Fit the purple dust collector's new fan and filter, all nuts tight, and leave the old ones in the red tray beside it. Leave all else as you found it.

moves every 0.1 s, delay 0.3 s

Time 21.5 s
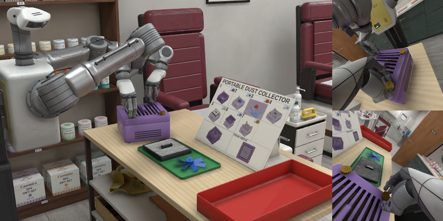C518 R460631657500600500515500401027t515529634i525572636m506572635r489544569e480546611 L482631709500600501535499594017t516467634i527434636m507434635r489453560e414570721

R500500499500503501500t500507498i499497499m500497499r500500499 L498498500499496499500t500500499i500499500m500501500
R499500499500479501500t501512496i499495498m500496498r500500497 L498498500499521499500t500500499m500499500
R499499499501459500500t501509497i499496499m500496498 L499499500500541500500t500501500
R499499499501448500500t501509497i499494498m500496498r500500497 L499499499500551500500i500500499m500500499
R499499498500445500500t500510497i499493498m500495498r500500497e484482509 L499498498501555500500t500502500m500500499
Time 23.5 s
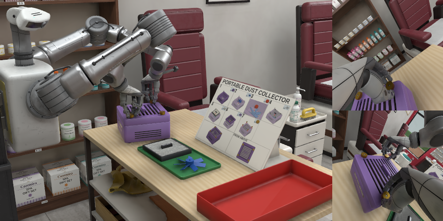C518 R460631656501600500567500574018t516533634i526568635m506567635r489547560e489532583 L482631709500600500552500415022t515471634i526433636m507433635r490457571e419547708

R499499500500557499500t500501499i500502500m500502500 L499500500500445500500t501487497i499506499m499507497r500500497
R498499500500557499500t500498499i500504500m500504500 L499500500500444500500t501488497r500500497
R499500500499556500500i500503500 L499500500500444500500t500488497r500500497
R499500499499556500500e490519526 L499500500500444500500t500489497i499506498r500500497
R499501499499557500500m500501500r500499504 L499500500500445499500t500489497r500499497
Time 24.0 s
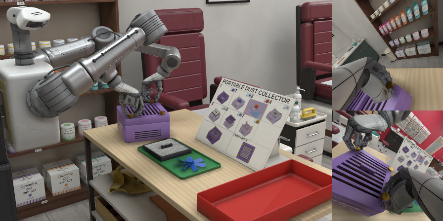C518 R460630656500600501600500502023t515530634i525569635m506569635r489546561e482533599 L482631709500600500598500479018t516467634i525433635m506433635r490457567e425558705

R499500499500557500500t500500501i500501500m500501500r500498506 L498500500500444499500t500489497r500499497e481514525
R499500499500556500500r500498508 L498500500499444499500t500489497r500499497
R499501498499556501500t500502500i500497500m501497500r500499507 L499500500499444499500t500489497
R500501499499556501500t501505500i500496500r500500505e513521496 L498500500499444499500t499490497r500499498
R500501499500552500500t501505500i500495500m500496500 L499499500499448499500t499490497r499498499
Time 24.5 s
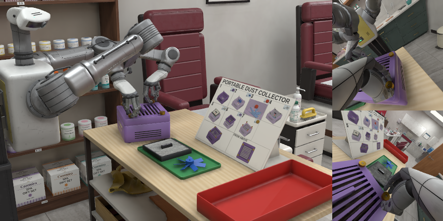C518 R460630657501600501553500415029t515528634i526572635m506573635r489544565e478543611 L482631709500600501569499573017t516466634i525433635m506433635r490456563e421570713

R500500499500546500500i500495500m500496500 L498500500499455499500t499490497
R500500498500528501500t501504500i500501500m500501500 L499499500499472499500t500495499i499503499m500503499r500500501
R500500498500504501500t500502499i500499499m500500499 L499499500499496499500t500500501i500501500m500501500r501501501
R499500499500479501500t501508498i499497499m500497499r500500498 L499499500499521499500t500501500i500499500m500499500
R499500499500459501500t501513496i499493498m499494498r500500497 L499499500500541500500
